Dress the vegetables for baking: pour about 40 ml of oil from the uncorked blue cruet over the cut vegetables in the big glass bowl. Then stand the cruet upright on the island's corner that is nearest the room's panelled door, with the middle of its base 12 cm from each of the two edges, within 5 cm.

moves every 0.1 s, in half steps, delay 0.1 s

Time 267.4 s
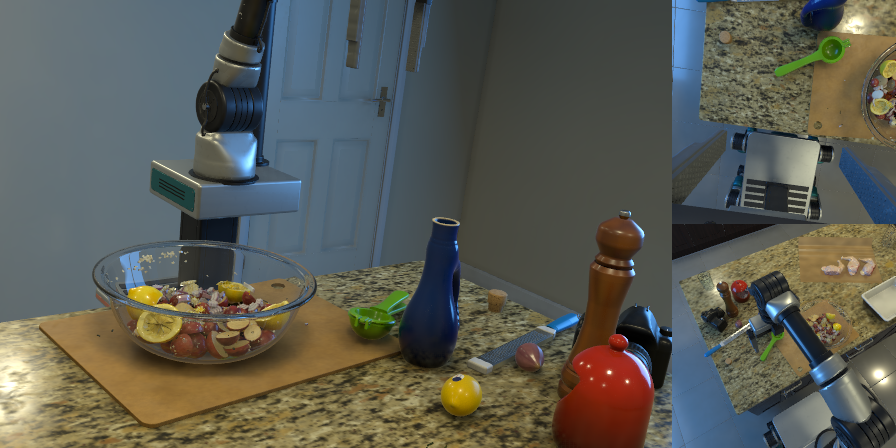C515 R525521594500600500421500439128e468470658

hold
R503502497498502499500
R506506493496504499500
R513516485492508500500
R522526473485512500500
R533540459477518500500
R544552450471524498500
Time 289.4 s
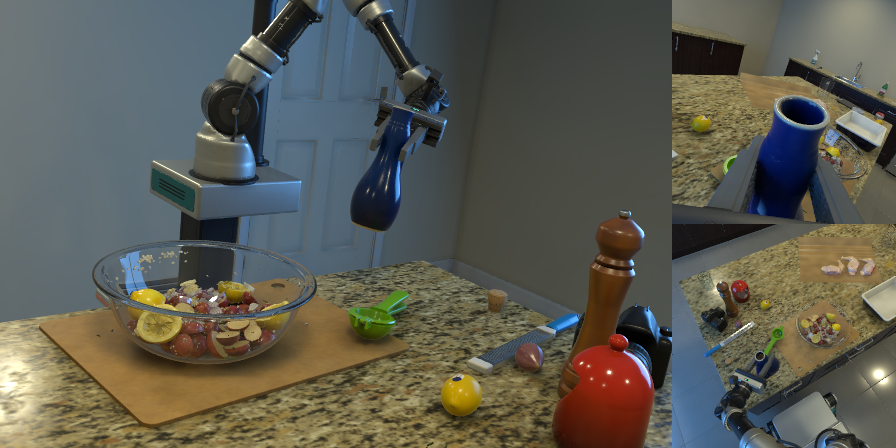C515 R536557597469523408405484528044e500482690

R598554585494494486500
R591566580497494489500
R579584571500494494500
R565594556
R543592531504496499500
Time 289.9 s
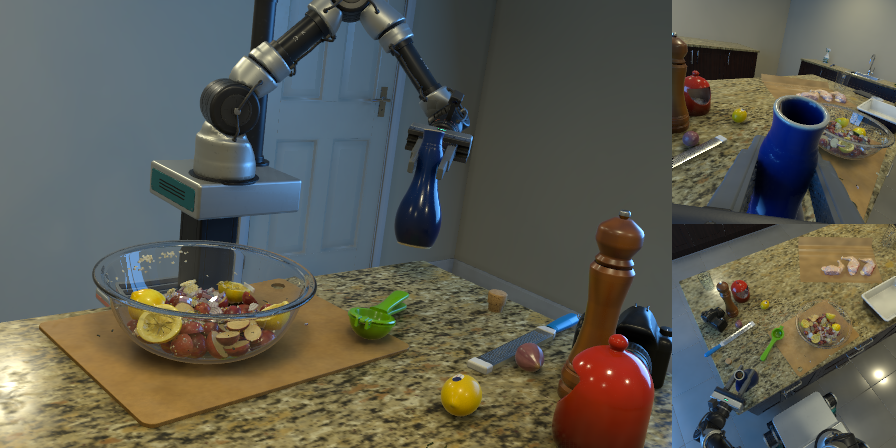C515 R555571613475523406403493525044e513496699

R523582509511498497500
R507560492516498496500
R499544483518500497500
R497530482518500497500
R495520480518500497500
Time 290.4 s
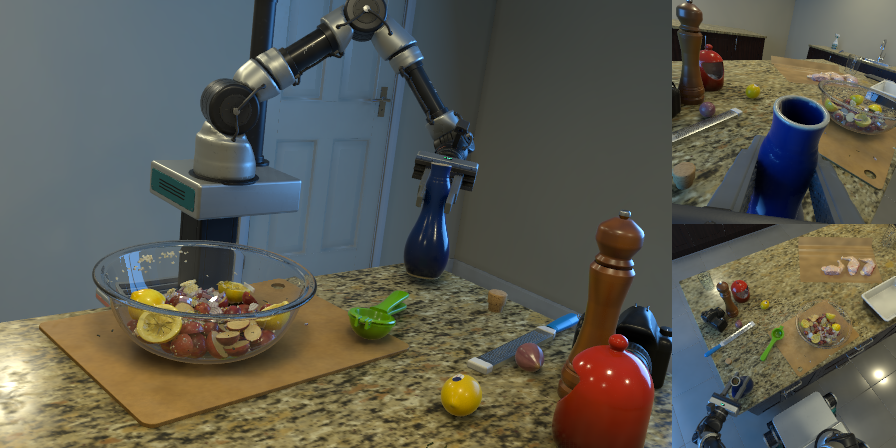C515 R559586614476531408403493523044e518500697

R495514480518500495500
R493510479516500494500
R495506482514500494500
R496504486512500495500
R498502491
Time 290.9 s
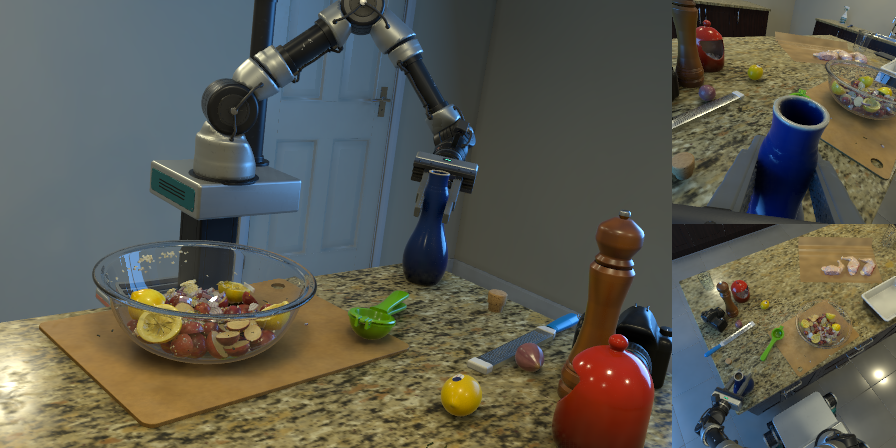C515 R558588610477541412403493522044e516497693

hold
hold
hold
hold
R500498500501500502500
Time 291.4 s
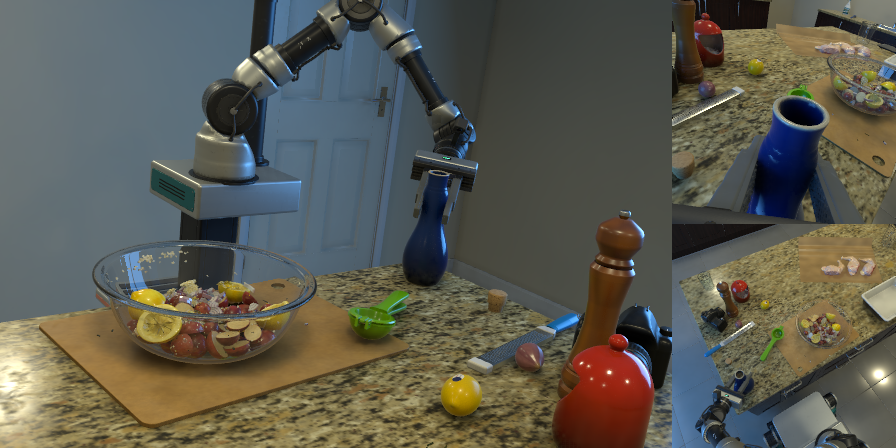C515 R558589609477544413403494522044e515495691

hold
hold
hold
R500498500
hold
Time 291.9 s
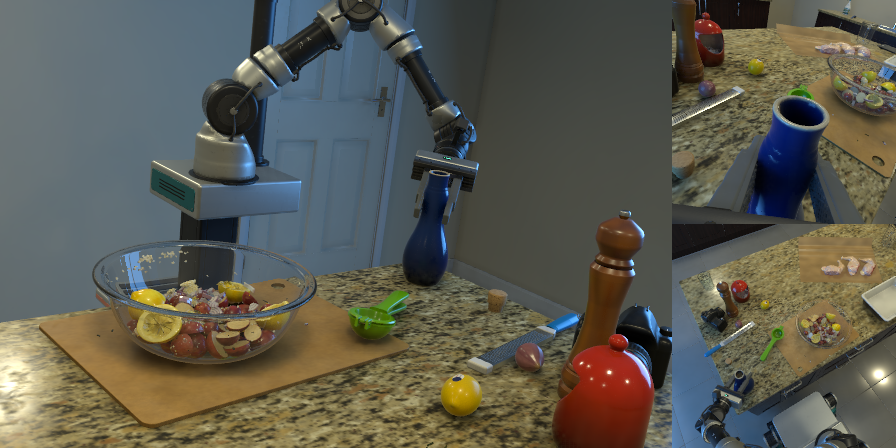C515 R558589609477544413403493522044e515495691

hold
hold
R499498502502500501540
R500500500501500498500
hold
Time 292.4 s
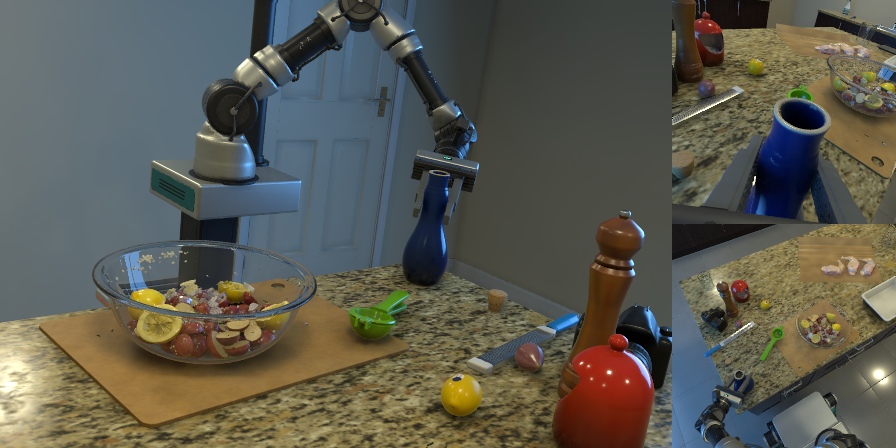C515 R558588609477544413403492522069e515495691

hold
hold
R500500506
R502498513499500498500
R506490531
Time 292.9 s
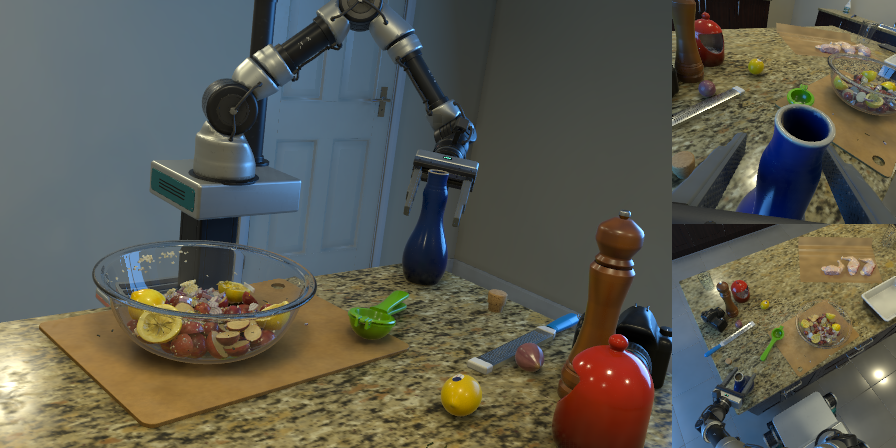C515 R558589610477544413403493522084e515495691

R512478551
R518464576
R521452593
R524440603
R524432605
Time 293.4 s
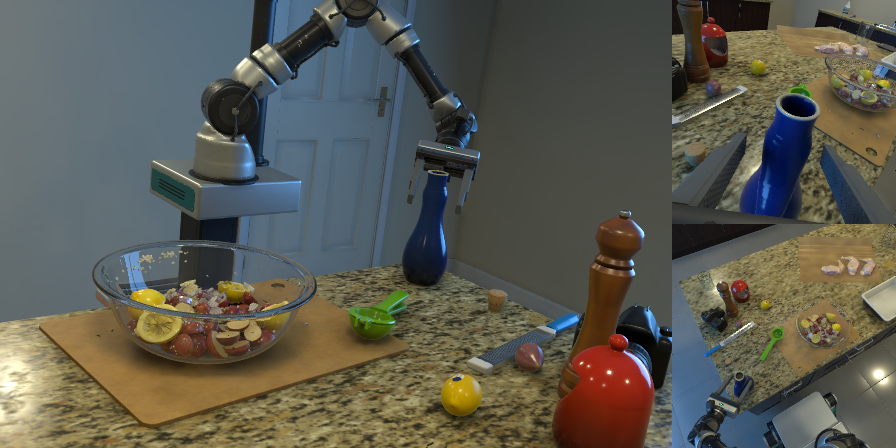C515 R561582623478544413403495522084e511493696

R522428596
R517432584
R513444564
R510460545
R507476527
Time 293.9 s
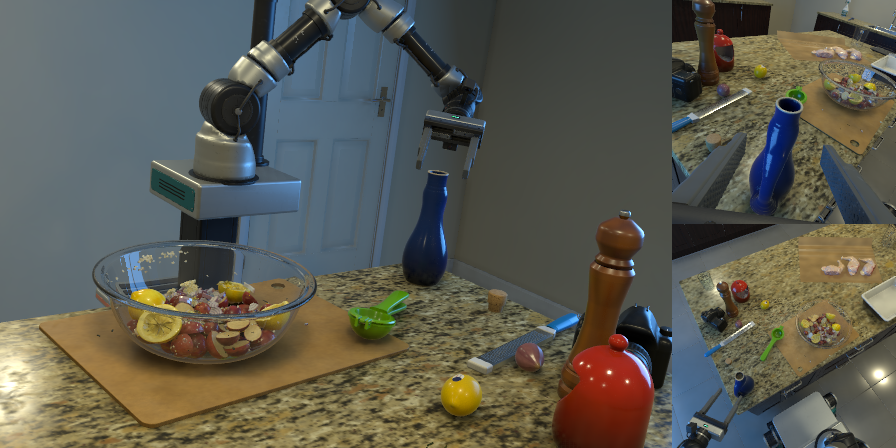C515 R565569641478544413403495522084e507490700

hold
hold
hold
hold
hold
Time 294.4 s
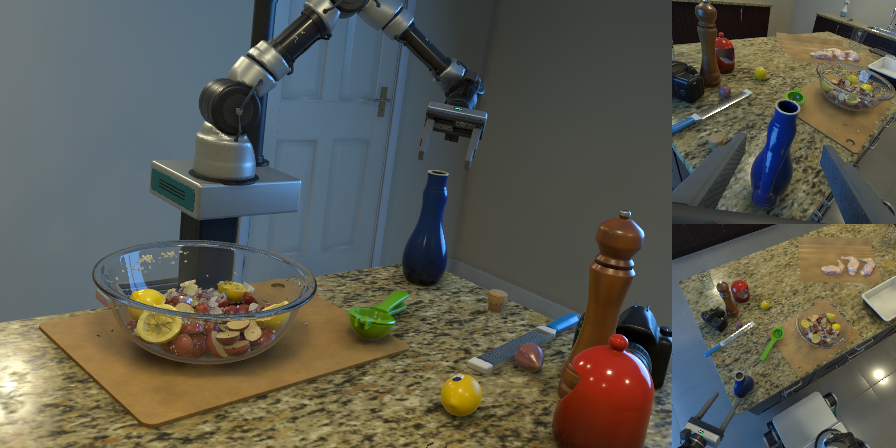C515 R566567643478544413403494522084e507490701

hold
hold
hold
hold
hold
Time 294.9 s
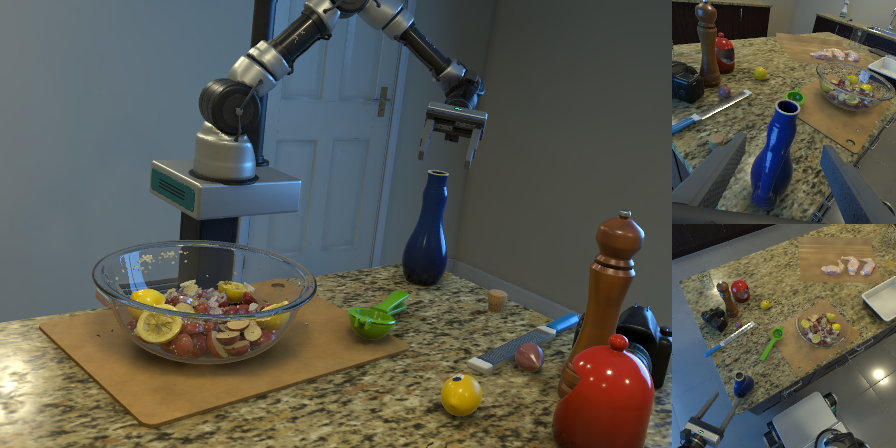C515 R566567643478544413403494522084e507490701

hold
hold
hold
hold
hold
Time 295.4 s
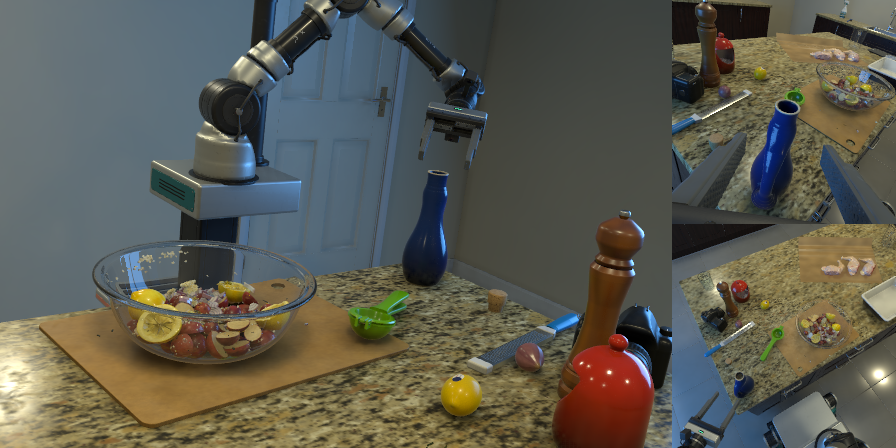C515 R566567643478544413403494522084e507490701

hold
hold
hold
hold
hold
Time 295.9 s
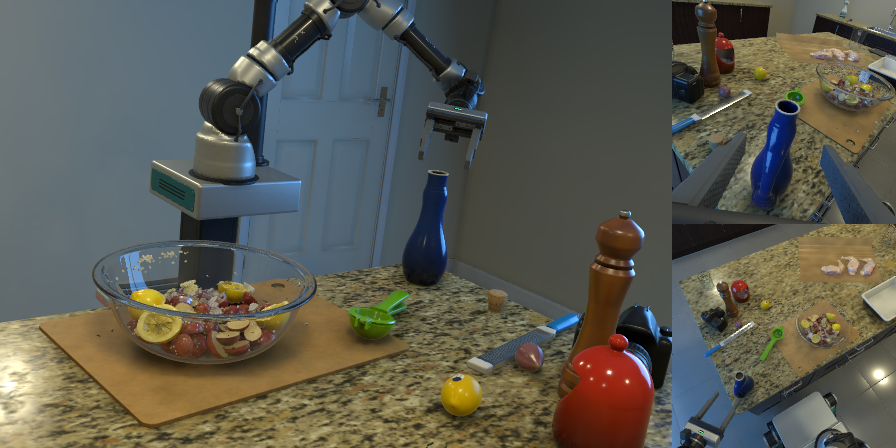C515 R566567643478544413403494522084e507490701

hold
hold
hold
hold
hold
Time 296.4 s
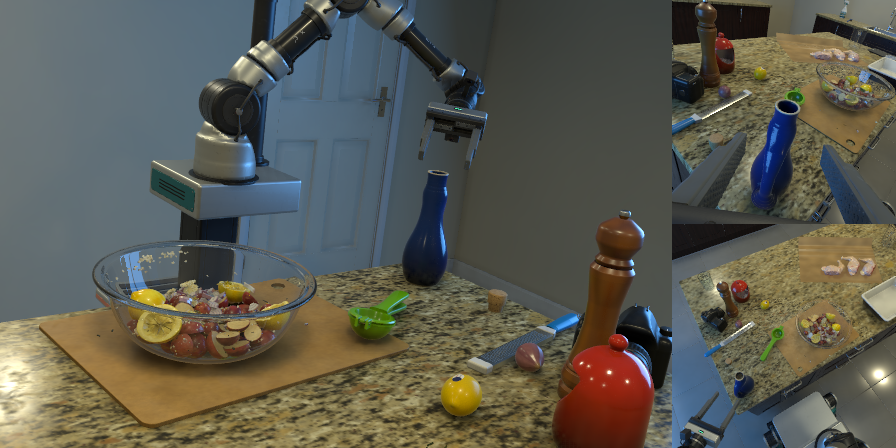C515 R566567643478544413403494522084e507490701

hold
hold
hold
hold
hold
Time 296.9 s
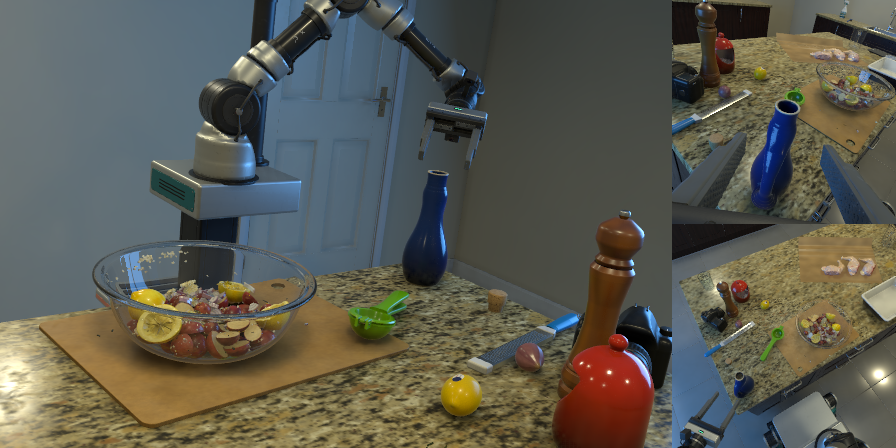C515 R566567643478544413403494522084e507490701

hold
hold
hold
hold
hold
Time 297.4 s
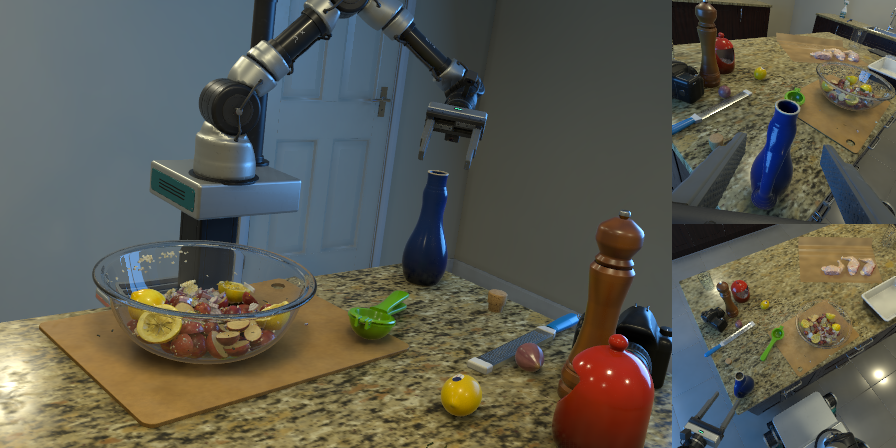C515 R566567643478544413403494522084e507490701

hold
hold
hold
hold
hold
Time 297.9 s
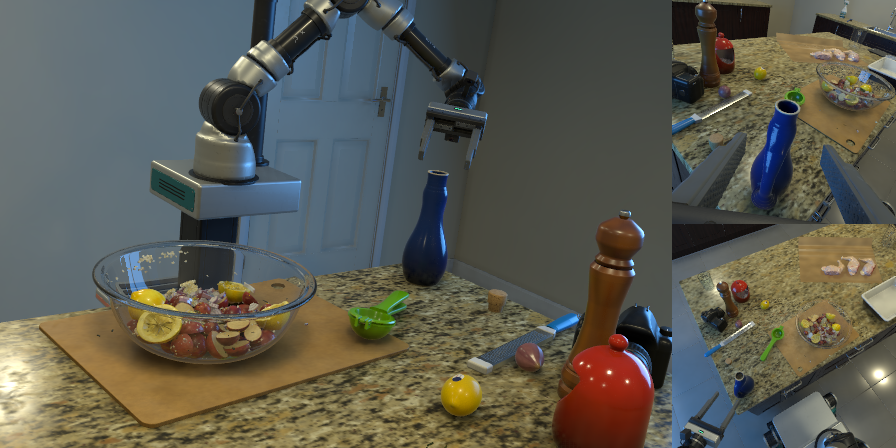C515 R566567643478544413403494522084e507490701

hold
hold
hold
hold
hold
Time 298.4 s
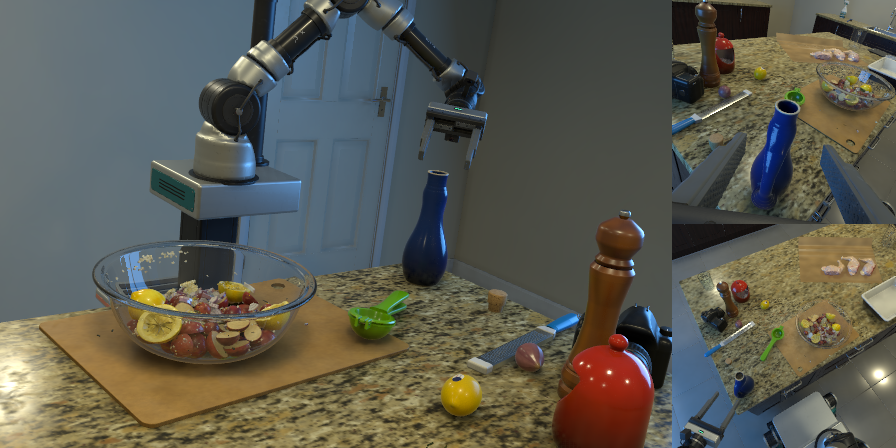C515 R566567643478544413403494522084e507490701

hold
hold
hold
hold
hold
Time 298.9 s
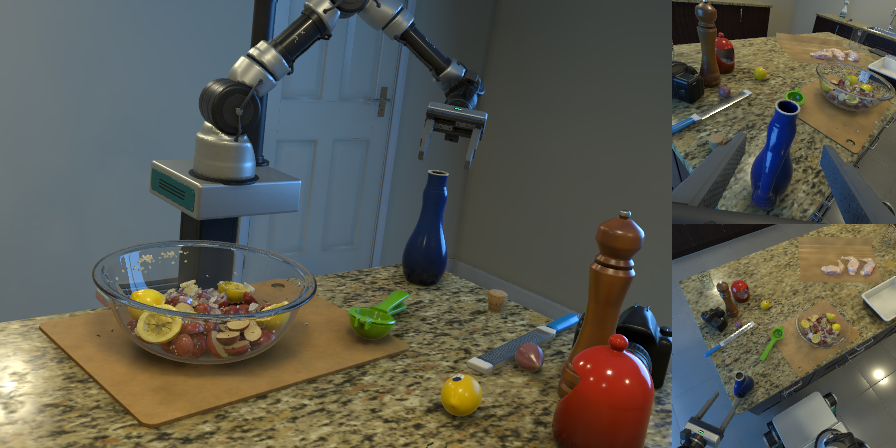C515 R566567643478544413403494522084e507490701

hold
hold
hold
hold
hold
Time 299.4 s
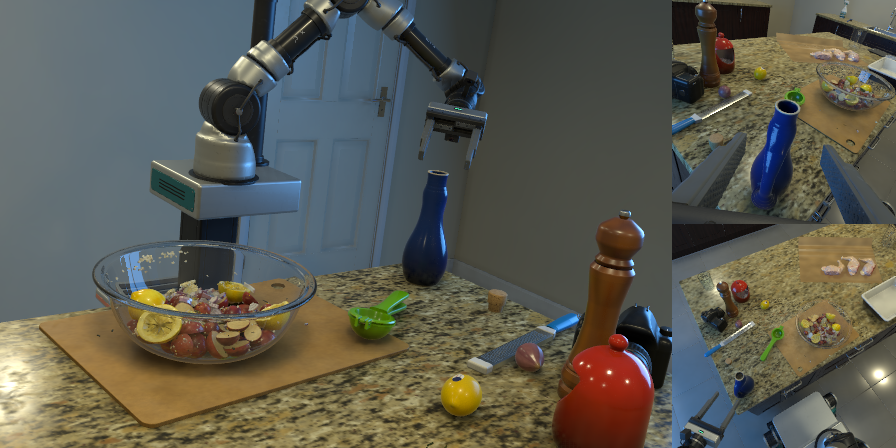C515 R566567643478544413403494522084e507490701

done
